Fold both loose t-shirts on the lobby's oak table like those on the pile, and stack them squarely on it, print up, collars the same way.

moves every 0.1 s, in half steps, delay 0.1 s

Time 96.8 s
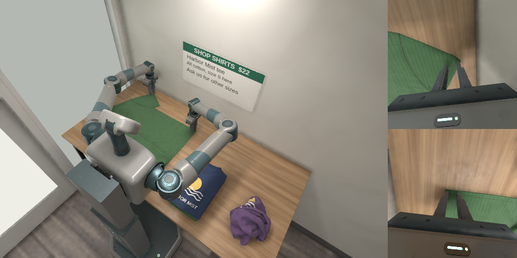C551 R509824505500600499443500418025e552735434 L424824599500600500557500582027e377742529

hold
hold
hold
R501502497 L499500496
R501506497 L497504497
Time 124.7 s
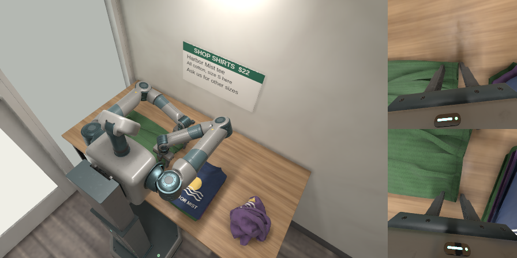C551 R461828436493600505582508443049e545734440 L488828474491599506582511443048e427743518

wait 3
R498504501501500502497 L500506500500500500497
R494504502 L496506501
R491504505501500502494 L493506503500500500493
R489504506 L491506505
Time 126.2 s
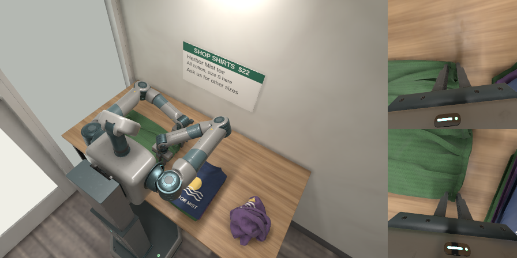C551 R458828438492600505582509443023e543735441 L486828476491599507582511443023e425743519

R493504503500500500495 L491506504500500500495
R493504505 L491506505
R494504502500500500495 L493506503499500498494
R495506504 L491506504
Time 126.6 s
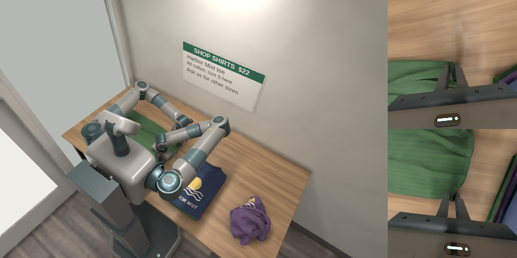C551 R457828439492600505582509443017e542735442 L485828476491599507582511443018e424743519

R494506502499500498495 L491506504499500498495
R493506505 L491506505
R493506505499500498494 L493506505500500500494
R493506505500500500494 L493506505500500500495
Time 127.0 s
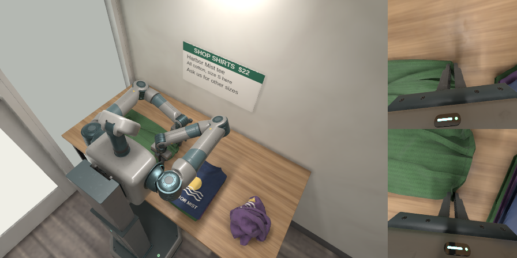C551 R457828440492600505582509443007e542735443 L484828477492599506582511443007e422743520

hold
hold
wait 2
L494506502
R496502500 L495504504
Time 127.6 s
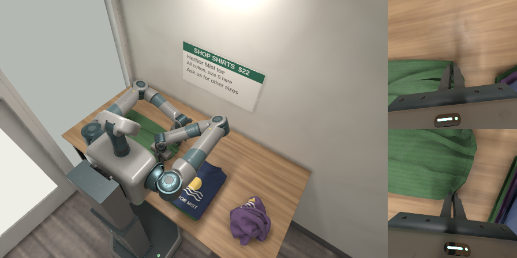C551 R456828440493600505582509443006e541735443 L484828477492599506582510443008e422743520

R494498500 L493498505
R492488501499500498500 L492488507
R490474502 L493476509499500498500
R490462502497500499500 L492464512
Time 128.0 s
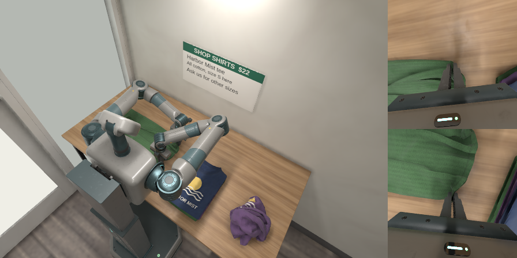C551 R456827440493600505582509443006e540735443 L483827478491599506582510443007e421742521

R487454500497500499500 L492456512
R485452501 L490452514499500498500
R482448504499500498500 L490450519
R479446508499500496500e476448511 L488446526499500496500
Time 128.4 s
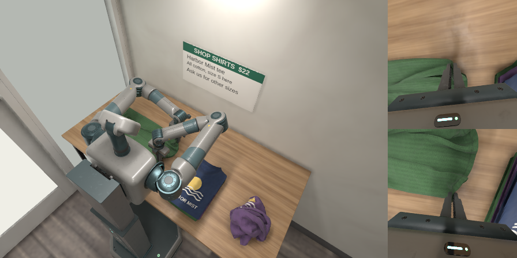C551 R454820441494600504582508443006e538729445 L482820480493600505582509443008e418739522

R475442512e475446512 L485442529497500497500
R470438516e472446511 L482438537497500497500
R464436518499500498500e472448511 L477434541497500497500
R461434521499500498500e467448510 L476432543
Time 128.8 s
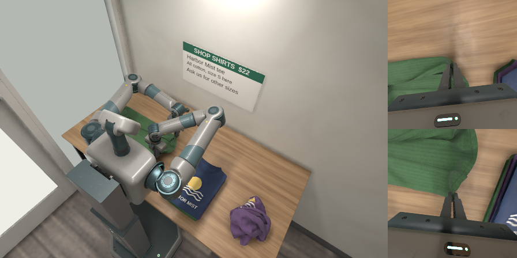C551 R450811443495600503582506443006e534721447 L479811485494600504582507443008e412733524

R459432522 L474430544499500496500
R457432523497500499500 L471432543
R460434524497500499500 L468434540499500496500
R458436524 L465436537
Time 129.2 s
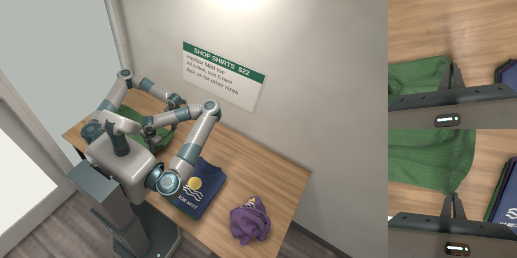C551 R443800447496600503582505443006e528712448 L475801493496600503582505443008e403727526

R457436527499500498500 L460436534
R453436528499500498500 L455434534499500498500
R448434532499500496500 L450434536497500499500
R445432536 L446432538
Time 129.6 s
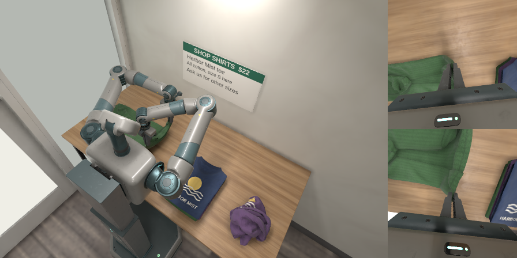C551 R436790452497600502582503443006e521706450 L469791499498600502582503443008e393722528

R441430537 L444432538497500499500
R443432536499500498500 L444432538499498498500e426472498
R445436536 L446434538499498498500e428472495
R450442532499500498500 L451440534499500498500e438474494
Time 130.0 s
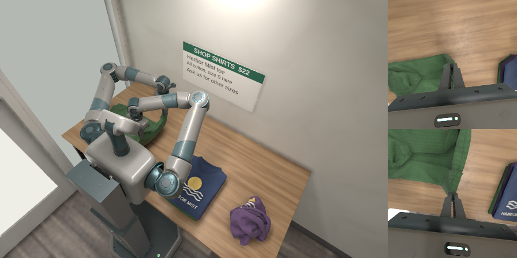C551 R428781457499600501582502443006e512700452 L461781505499600501582502443008e381717528

R453448528 L456448530
R462458525 L464458524
R472470517500500500500 L475468518
R483480511 L483478511500500500500
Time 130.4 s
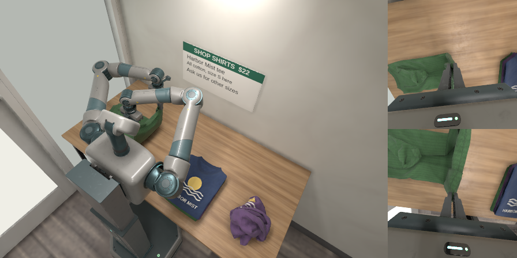C551 R420772463500600500582500443006e504696452 L453773510500600500582500443008e371713527

hold
hold
hold
hold
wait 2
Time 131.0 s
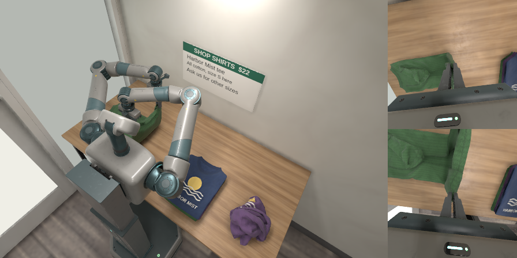C551 R418770464500600500582500443006e502695453 L451770512500600500582500443008e369713526

hold
L502498495
hold
hold
hold
L501498497
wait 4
R503498497
R505498496 L506498493 B500501501
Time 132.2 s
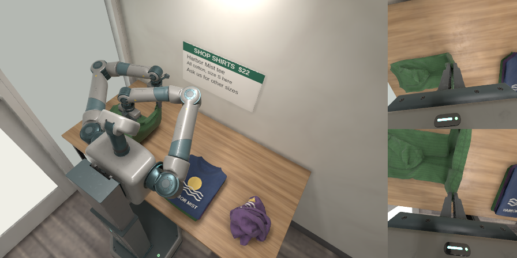C551 R418770464500600500582500443006e502695453 L451770512500600500582500443008e369713526

R511498494500502500500 L512498493 B500502504
R514498492 L520498490500502500500 B500503506
R521498492500504500500 L527498488499504498500 B500504509
R528498489500506500500 L537498484499506498500 B500506511
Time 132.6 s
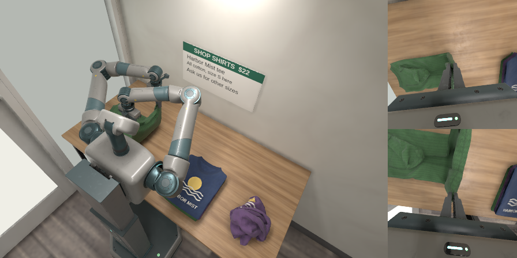C551 R418770464500600500582500443006e502695454 L451770512500600500582500443008e368713526

R534498487500506500500e534494489 L546498480500506500500 B500507513
R540498487499508498500 L554498478500508500500 B500508514
R546498485499508498500 L561498475500508500500 B499508516
R551498483500510500500 L566496471502510499500 B499509518
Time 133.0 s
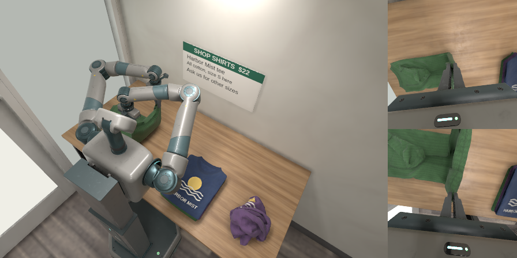C551 R417770465500600500582500443006e501694457 L450770512500600500582500443008e367712527

R555498481500510500500 L572496469502510499500e575492500 B499510520
R559498482500510500500 L575496467502512499500e580490498 B500511521
R561498481500512500500 L580498468499512498500e584492496 B500512522
R566498482500512500500 L585500466499512498500 B500512523
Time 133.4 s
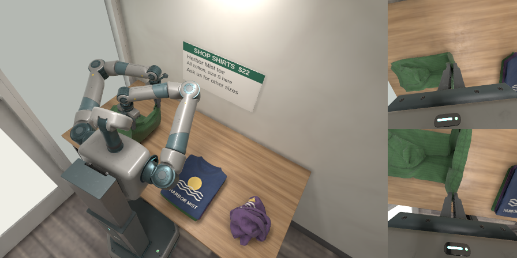C551 R417770465500600500583500444006e501694461 L449770512500600501583500444008e366711526

R567498479499514498500 L589498464499512498500 B499512524
R568498476499512498500 L590498462500512500500 B499512524
R570498476499514498500 L590496462502514499500 B499513524
R569498478500512500500 L590498462502514499500 B499513524
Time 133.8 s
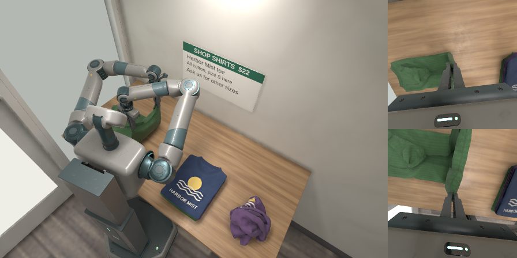C551 R416770465500600500583500444006e500693466 L449770513500600500583500444008e365710525

R569500480500514500500e573500472 L589500464499514498500 B500512523
R568500481500512500500e572498471 L587500465499512498500 B500511523
R568498481500512500500 L587498465500512500500 B500511522
R563498480500512500500 L584498466500512500500 B499511521
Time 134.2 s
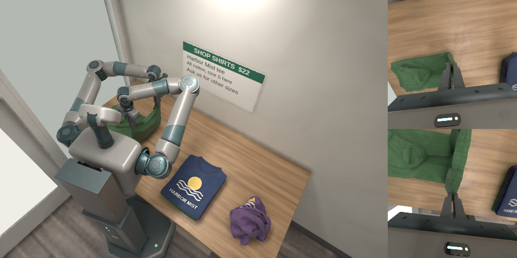C551 R417770465500600500583500444006e500693471 L449770513500600500583500444008e365710522

R559498480499512498500 L577496467502510499500 B499511520
R555498481499510498500 L572498469501510497500e573496485 B499510519
R549498484499510498500 L564498472501510497500 B500509517
R546498485500508500500 L559498476500508500500 B500508515
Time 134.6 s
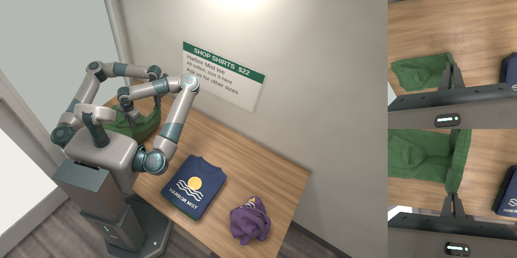C551 R417770464500600500583500443006e500692474 L449770512500600500582500443008e365709519

R540500487500508500500 L554500478500508500500 B500507513
R534498489500506500500 L547498482500506500500 B500505511
R528498489500506500500 L537498484 B500504509
R522498492 L527498488500504500500 B500503507
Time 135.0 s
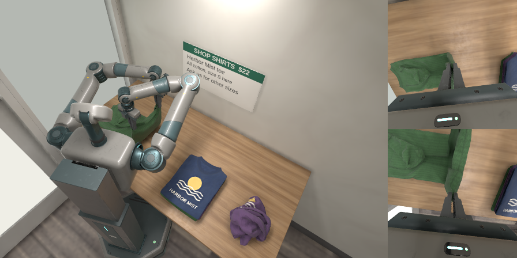C551 R418770465500600500582500443006e500693476 L451770512500600500582500443008e366709517

R514498492 L518498491 B500503504
R507498495 L511498494
hold
hold
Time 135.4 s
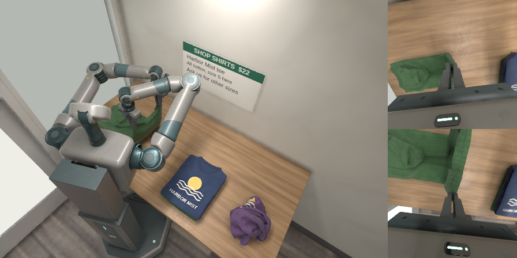C551 R418770464500600500582500443006e501693477 L451770512500600500582500443008e367709516

hold
hold
hold
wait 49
R489494504 L489494504
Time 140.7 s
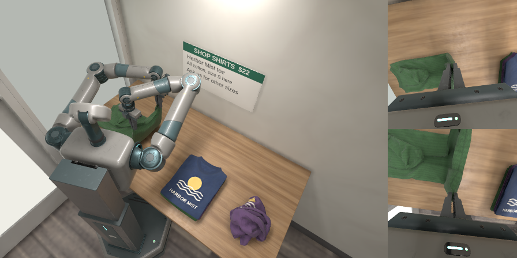C551 R419770464500600500582500443006e501693477 L452770512500600500582500443008e367709516

R478488510 L476488511
R458480524501500502500 L458478524501500502500
R441474535503500503500 L441472535503500503500
R425470545 L425468545
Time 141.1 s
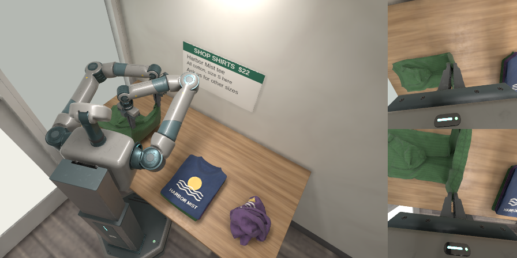C551 R415768467499600500582501443006e499692478 L448769514499600500582501443008e365708516

R415468551504500505500 L415466553503500503500
R412472555504500505500e429492520 L412470555504500505500
R413478554504500505500e432494519 L412476555504500505500
R419490552504500505500 L417488553505500507500
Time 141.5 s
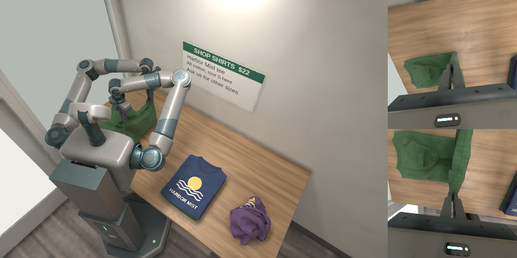C551 R402764475497600502582503443006e489691481 L435764523498600502582503443008e354706518

R423500550505500507500 L423500550505500507500
R425512550507500506500 L425512550505500507500
R427522549507500508500 L427522549505500507500
R425530550507500508500 L425530550505500507500
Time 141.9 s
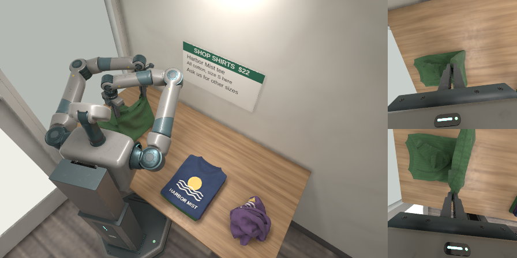C551 R389764483495600504582507443006e478692484 L423764531494600505582507443008e344706518

R425536550505500509500 L424536548505500509500
R426542547505500509500 L427540549505500509500
R428546546507500508500 L428544546505498509500e456520502
R431548545508500510500 L431546545505500509500
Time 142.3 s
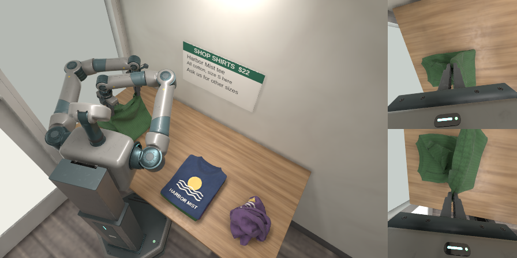C551 R377770492490599506582511443006e469697488 L410770539490599507581512443007e335709519

R433550544508500510500e454538515 L433550542505500509500
R435554544508500510500 L435554544508500510500
R436560541508500510500 L437560543508500510500
R437568543508500510500 L437568543508500510500
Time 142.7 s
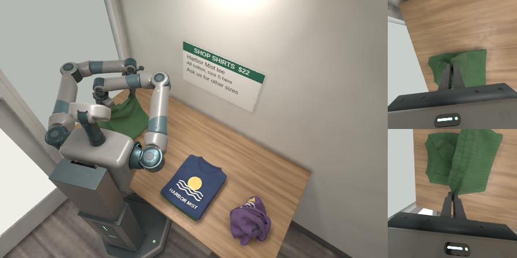C551 R366779499486599510581517444006e461703490 L399779547486598510581518444007e328713519

R438576540508500510500 L438574540508500510500
R442580539509500512500 L439580538508500510500
R445582536509500512500 L445582536508500510500
R452580531508500510500 L452580531508500510500
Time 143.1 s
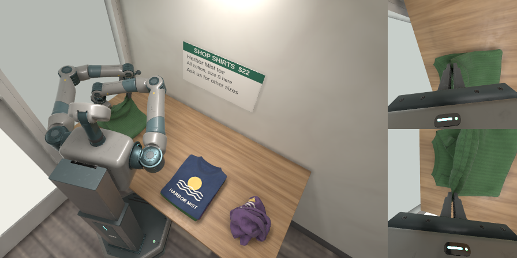C551 R356791506481597513580523445006e454712492 L389791554480597514580524444007e322719519

R459574526507500508500 L459574526505500509500
R465568522505500509500 L465570522505500507500
R470566518505500509500 L470564518505500507500
R476562515505500507500 L473562514505500507500
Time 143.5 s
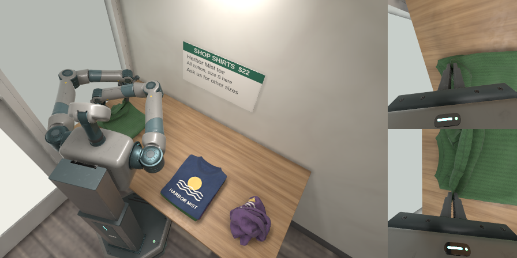C551 R349803511477596516579529445006e449721494 L382803558476596516578529445007e319725520

R477560513505500507500 L477560513504500505500
R480556510504500505500 L481556512504500505500
R482550509504500505500 L482550509
R488538507 L488538507503500503500
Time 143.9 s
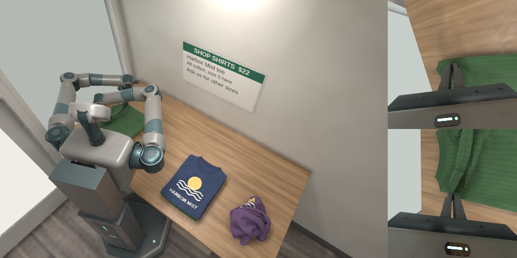C551 R346812513474595518578532446006e446729494 L379812560473595518578532446007e319731520

R491528505503500503500 L491528504
L496514501503500501500
hold
hold
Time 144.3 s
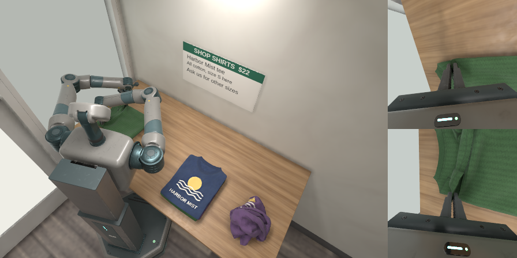C551 R344818514472594519577534446006e445733494 L377818562472594519577534446007e319734520

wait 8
R501498497
hold
L501498497
R501502497 L499502498
R499508498 L499506498
R497512499 L498510501
R496514501500500500510 L496510501500500500509
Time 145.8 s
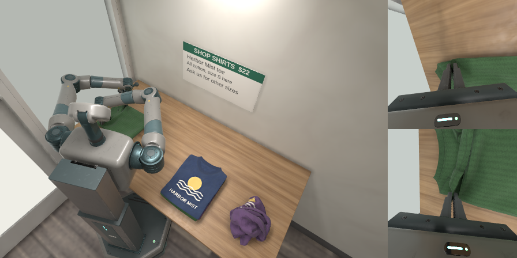C551 R344819514472594519577534446006e444734494 L377819562472594520577534446007e318734520

R493510503 L493508505
R489506506500500500517 L489504506500500500516
R486502508 L486500508
R486500509 L484498508
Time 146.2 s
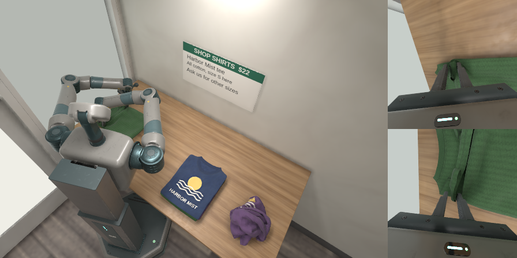C551 R342821515472594519577534447032e443735494 L376820563472594519577534446032e318735519

R486494509501500502500 L486494508501500502500
R488490509503500503500 L488490507503500503500
R489482506504500505500 L491482505504500505500
R493476503504500505503 L493476503504500505503
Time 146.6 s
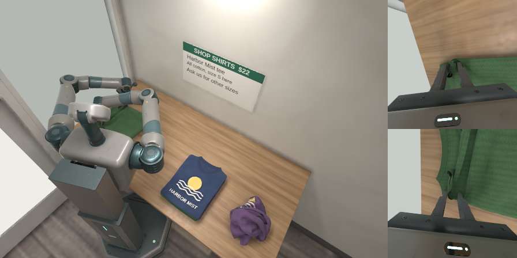C551 R340821517472594519577534446032e441736493 L373820564472594520577534446032e316735519

R497466499 L498468501
R504458494 L505458496501500502505
R514448491500500500500 L512448491500500500500
R520440486499500498505 L520442484499500498503
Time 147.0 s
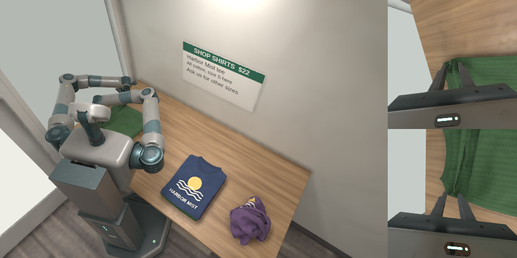C551 R339817517470593521577537447035e442734493 L372817565470593521576537447037e316732519

R528440483499500496500 L526444479499500496500
R530448478497500497500 L530450478497500497500
R537462473496500495500 L535462474496500495500
R544474470 L542474469
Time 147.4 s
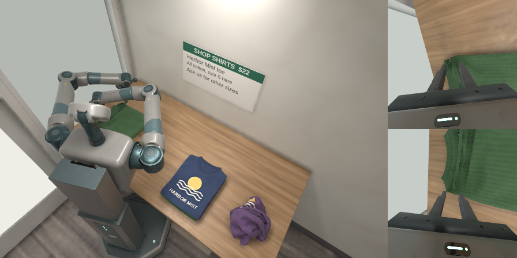C551 R343807515471594520577535447040e445727494 L376807563471594521577535447040e317728519

R556482462496500495500 L554482461497500497500
R566488454496500495503e549474501 L565486452497500497503
R578490447e562474500 L577490443496500495500e550494507
R585492442496500495500 L584490439
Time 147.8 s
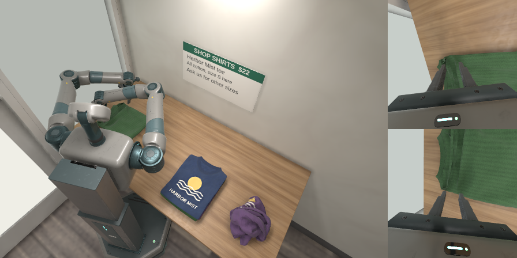C551 R350804510473595518578532446043e452723494 L383804557473595519577533446043e321726520

R586492440 L586492438498500494500
R586494440496500495500 L586494438
R581494444 L579494443497500497500
R573494449498500494500 L572496447497500497500
